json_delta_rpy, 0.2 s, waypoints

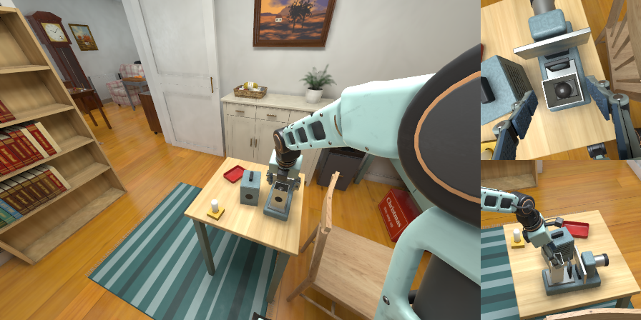R 500 199 185, 38 1 -93, 1 -100 0, 79. Camera 1 169 644, 74 32 -59, 39 -92 0

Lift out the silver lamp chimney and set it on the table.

{"arm": {"position": {"x": 2.2, "y": -0.1, "z": -17.0}, "rotation": {"roll": 0.0, "pitch": -0.1, "yaw": 0.0}}}
